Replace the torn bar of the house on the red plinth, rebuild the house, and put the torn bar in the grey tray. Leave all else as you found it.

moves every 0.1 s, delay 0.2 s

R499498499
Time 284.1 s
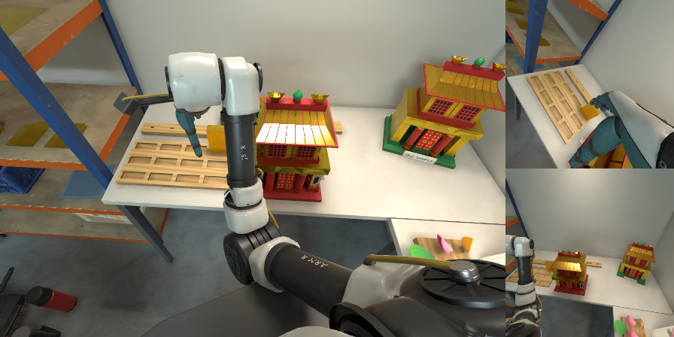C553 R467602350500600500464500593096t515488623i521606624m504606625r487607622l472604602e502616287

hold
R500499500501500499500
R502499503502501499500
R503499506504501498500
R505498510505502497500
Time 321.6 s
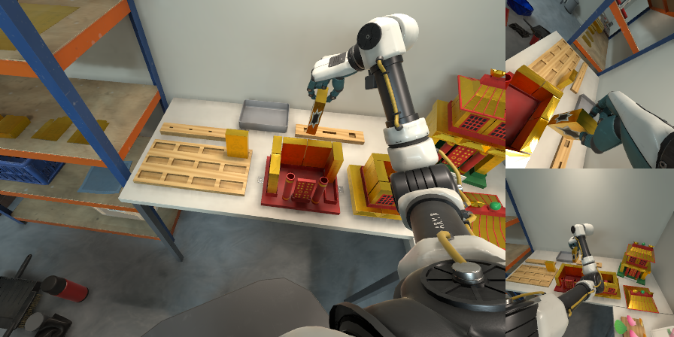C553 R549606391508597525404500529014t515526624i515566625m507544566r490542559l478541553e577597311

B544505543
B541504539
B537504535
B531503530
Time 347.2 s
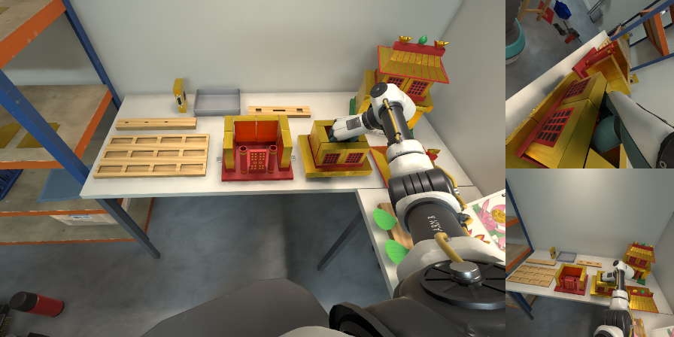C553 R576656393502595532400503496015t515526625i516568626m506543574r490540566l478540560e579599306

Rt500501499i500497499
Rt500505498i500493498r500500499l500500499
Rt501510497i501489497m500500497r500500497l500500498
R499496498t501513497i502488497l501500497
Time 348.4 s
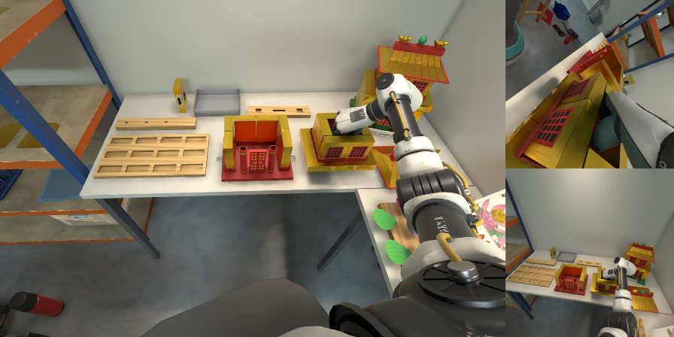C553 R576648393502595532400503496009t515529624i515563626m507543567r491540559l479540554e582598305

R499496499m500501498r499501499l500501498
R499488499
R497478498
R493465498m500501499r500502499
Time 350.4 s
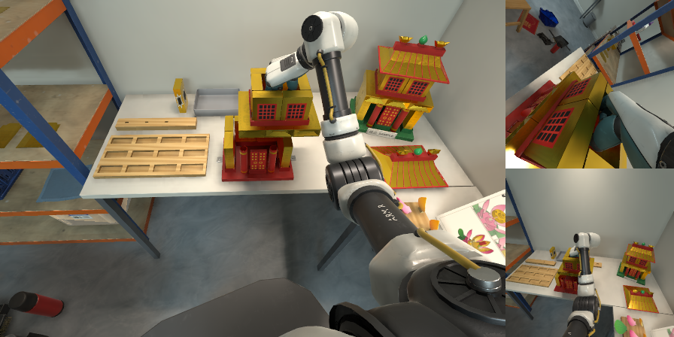C553 R517609393502595531400503496010t515529624i515563625m507545563r490543556l478542551e551602315

R482516498
R491507498
hold
hold
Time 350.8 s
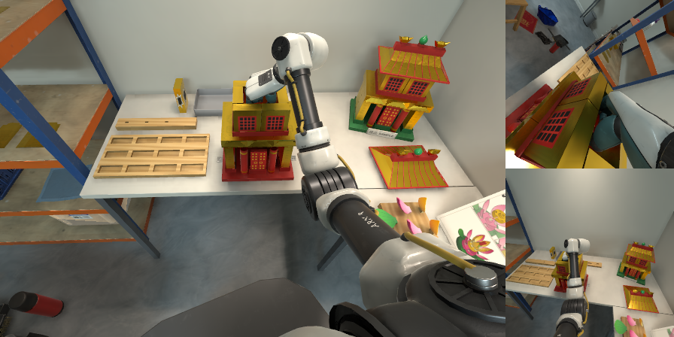C553 R506619393502595531400503496010t515529624i515563625m507545563r490543556l478542551e540607312

R500498499
hold
R499500499
R499503499
R500505498
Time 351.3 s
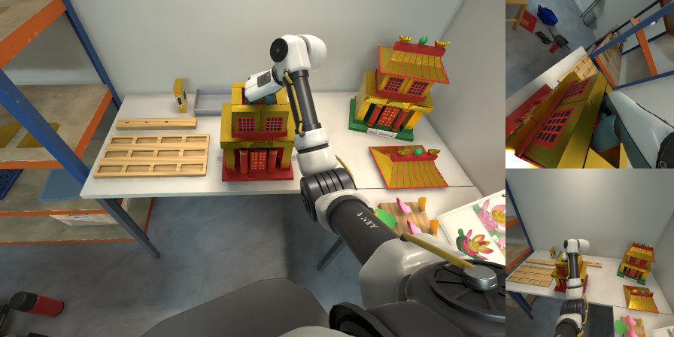C553 R506619393502595532400503496010t515529624i515563625m507545563r490543556l478542551e539607312

R500504498t500512497
R500503499
R499504499
R499504498
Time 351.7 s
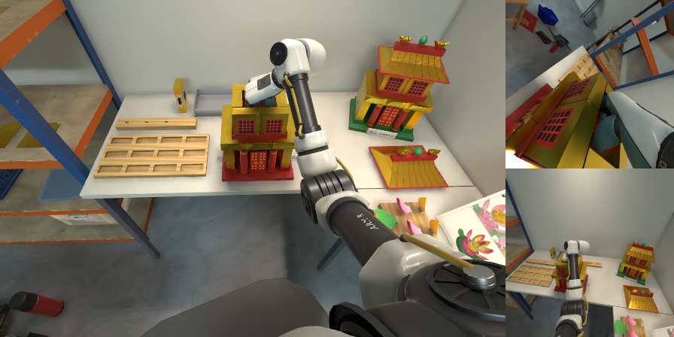C553 R506621393502595532400503496010t515529624i515563625m507545563r490543556l478542551e539608311

R499504498
R499503499
R500504499
hold
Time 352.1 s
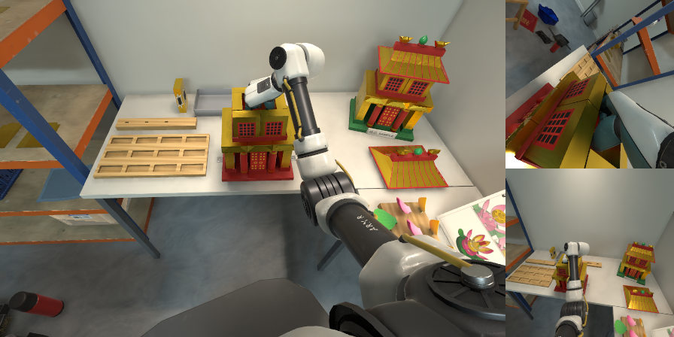C553 R506624393502595531400503496010t515529624i515563625m507545563r490543556l478542551e539609310

hold
R499498499
hold
hold
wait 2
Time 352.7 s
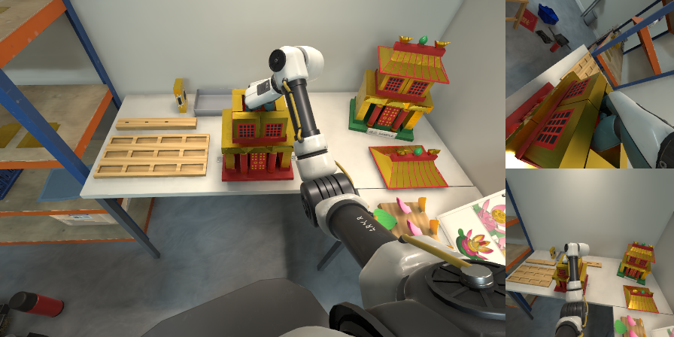C553 R506625393502595532400503496010t515529624i515563625m507545563r490543556l478542551e539609310

hold
Rt500507498i501493498
Rt500501500i500499500
Rt500498500i500502500
Rt500496500i500504500
Rt500496500i500504500
Rm500500501
Ri500502500m500499505r500500503l500499501
Rm500500506r500499504l501498505
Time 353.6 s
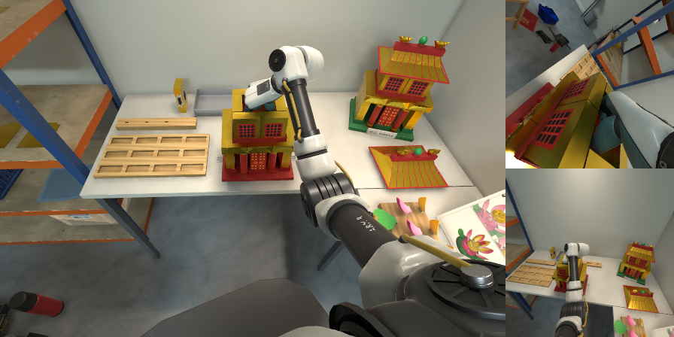C553 R506625393502595532400503496017t514525625i515568626m507545563r490543556l478542551e539609310

R500496498m500500506r500498507l500499504
R500492498m500501504r500499504l500499503
R500486499t501500500m500500502r500500503l501498503
R499479499m499500502r500500502l501499503
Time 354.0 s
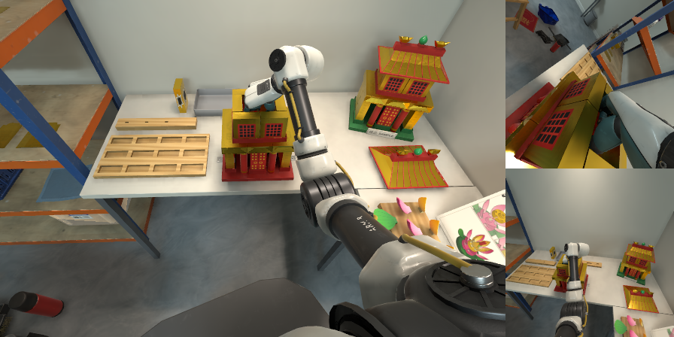C553 R506625393502595531400503496018t514524625i515570626m507545570r490541562l478540555e539609310

R499473499r500500502
R499467498m500500502
R500466498r500499501l500500501
R500472499r500499501l500500501
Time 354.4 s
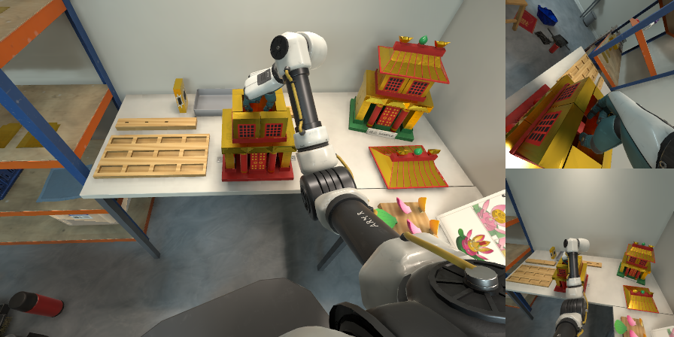C553 R506616393502595532400503496018t515524625i515570626m506545572r490541564l479539558e539606312

R500481499m500499501l500500501
hold
R499496499m500499501
hold
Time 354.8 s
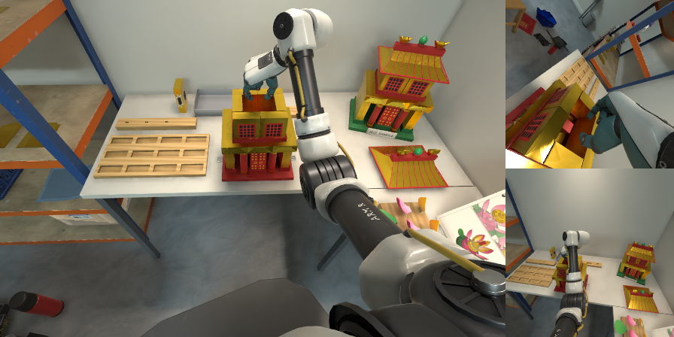C553 R506606393502595532400503496018t515524625i515570626m506544573r490540566l479539559e538602316

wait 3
Rt500498501i500503501m500500503
Rt500488502i500514502m499500516
Rt500475501i503525501m498516538
Rt500470498i507528498m497551545
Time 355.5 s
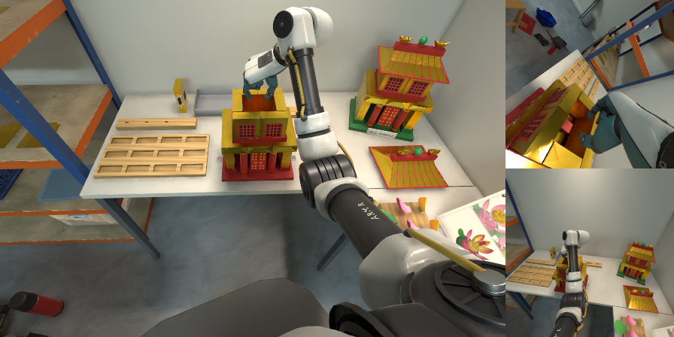C553 R506606393502595532400503496020t515523625i515572626m506543576r490540566l479539559e538601316

Rt500476496i506520496m499559531
Rt500487497i505511497m502538512
Rm503519501
Rm502508499
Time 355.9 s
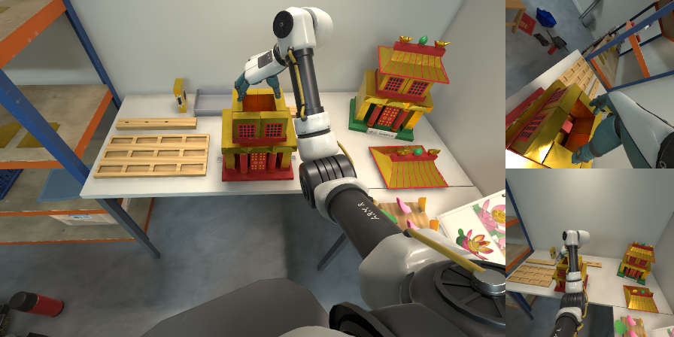C553 R506606393502595532400503496093t515491624i521603625m504595626r490540566l479539559e538601316

Ri501500500
R500498498t500503501i501495501m500498499
R506496500t500512501i500484501m500488500
R515493502500501500500t500511501i500485501m500488500
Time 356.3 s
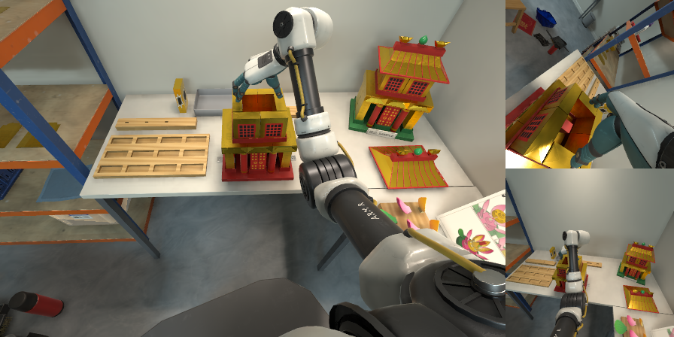C553 R506606393502595532400503496096t515488623i524604624m506605625r490540566l479539559e538601316

R529490505500504500500t500512500i500488500m500488500
R542489506500507500500t500511500i500488500m500488500
R550490507500511501500t500512500i500488500m500488500
R553492506500515501500t500513500i500488500m500488500
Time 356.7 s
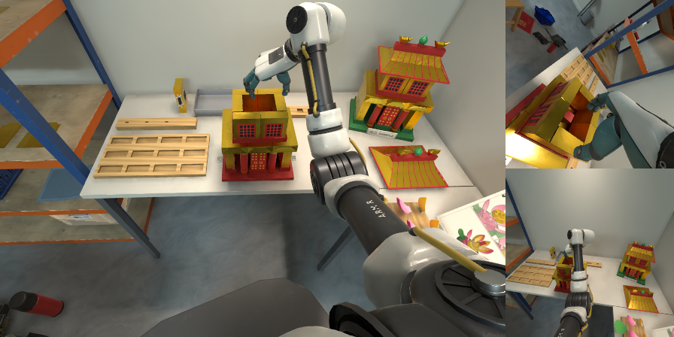C553 R515604394503595531400503500072t515502624i524588625m506591625r490540566l479539559e543600317

R553495504499518501500t500511500i500495500m500488500
R553497503499519501500t500510500i500495500m500493500
R554500502499520501500t500502500i500496500m500495500
R554502501500520501500t500503500m500497500
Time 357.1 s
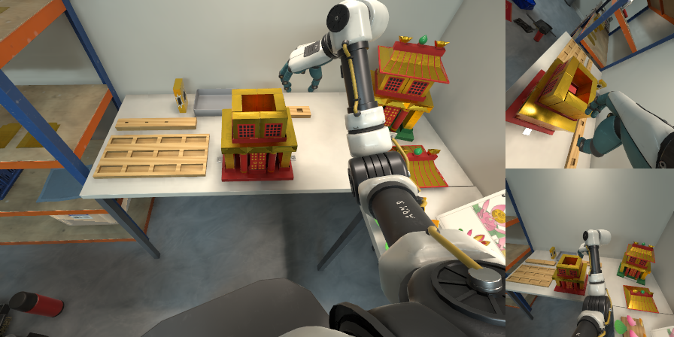C553 R540602397509595529403501526041t515518625i524575625m506574625r490540566l479539559e565597314

R553505499500520502500i500499500m500499500
R552507498500520501500t500507499i500497499m500497499r500500499l500501499
R552509497499519501500t500501500i500499500m500499500r500500501l501500500
R552511496499519501500t500501500r500500501l500500501
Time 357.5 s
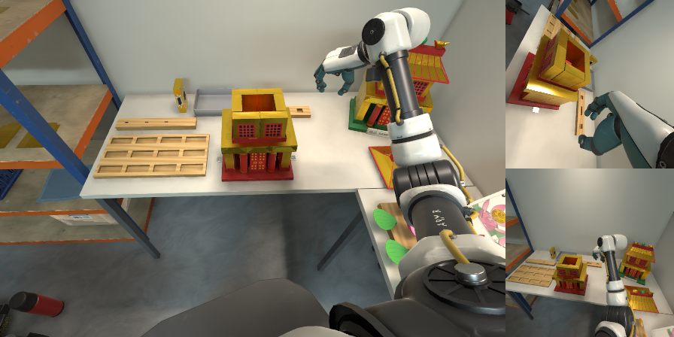C553 R561604398514596525413500550036t515521624i524572625m506572625r490540566l479539559e580595308

R552513495499520501500t500499500i500501500
R551515494500520501500i500501500
R550517494500520501500
R550518493499520501500
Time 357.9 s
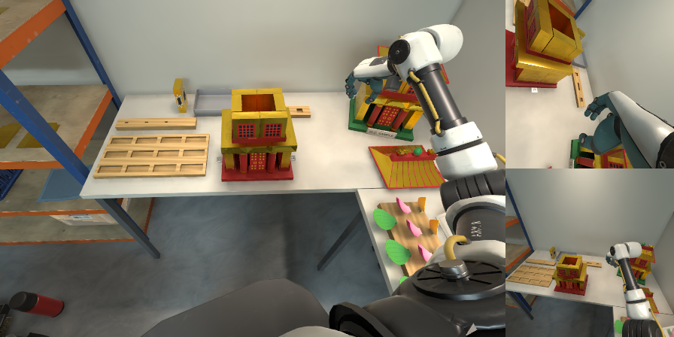C553 R583610396519597518431499572033t515523624i524571625m506571625r490540566l478539560e596590298

R549520492499520501500
R549522490500520501500
R548523489500520501500
R546524489499519501500
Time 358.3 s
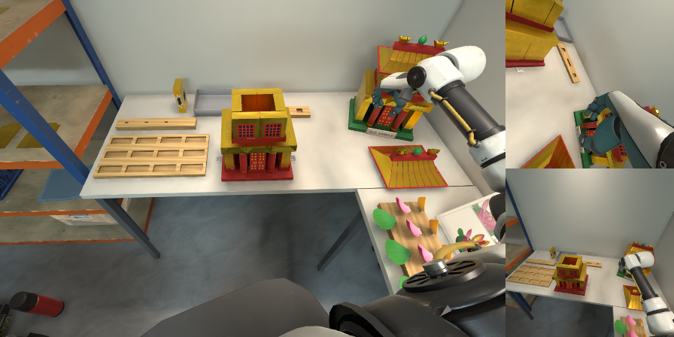C553 R604619393521597512455499589034t515523624i524571625m506571625r490540566l478539560e607581288

R545526488499519501500
R544528487499518501500
R542529486500515500500
R539530485500511500500
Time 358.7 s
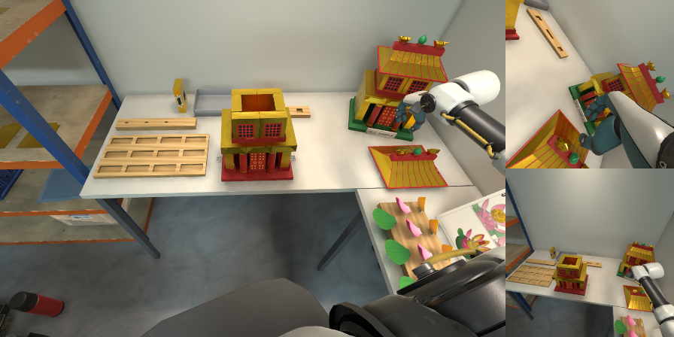C553 R626631388521598504484500599034t515523624i524571625m506571625r490540566l478539560e612576283

R530524487500507500500
R520516490
R510507494
R503501497500500499500
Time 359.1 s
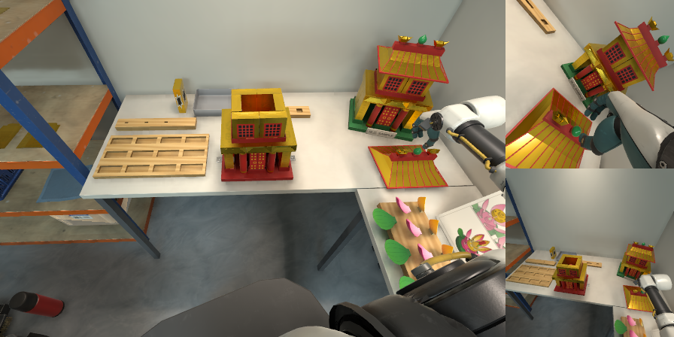C553 R639642384521598501496500600034t515523624i524571625m506571625r490540566l478539560e611580282

hold
hold
hold
hold
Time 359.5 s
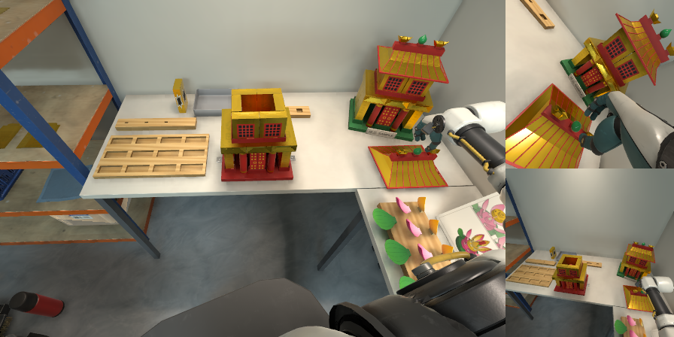C553 R641643383521598501496500600034t515523624i524571625m506571625r490540566l478539560e610582282

R498498497
R497498497
hold
hold
hold
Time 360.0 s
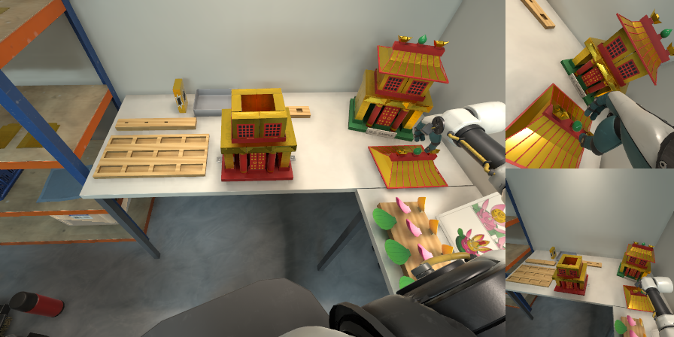C553 R640644383521598501496500600034t515523624i524571625m506571625r490540566l478539560e610582282

R499504498
R499512498
R498521498
R499525498
R498522498
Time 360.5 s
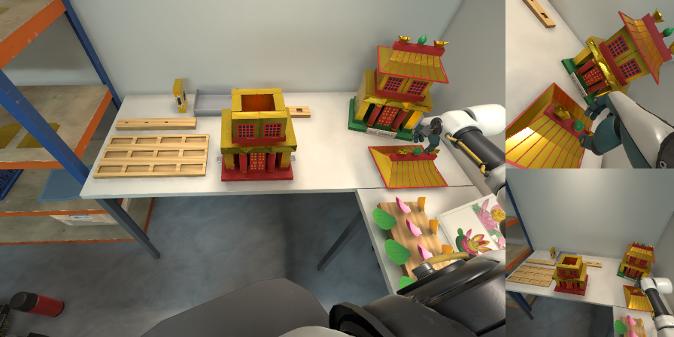C553 R640647383521598501496500600034t515523624i524571625m506571625r490540566l478539560e608587283

R498515499
R499510499
R499508498
R498504498
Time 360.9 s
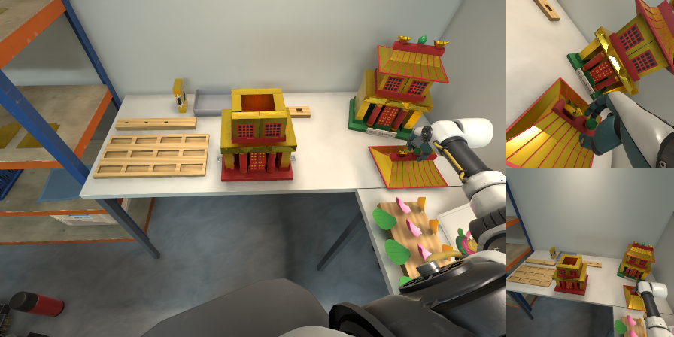C553 R640656383521598501496500600034t515523624i524571625m506571625r490540566l478539560e604592284

hold
hold
Rt500504500i500495500m500495500
hold
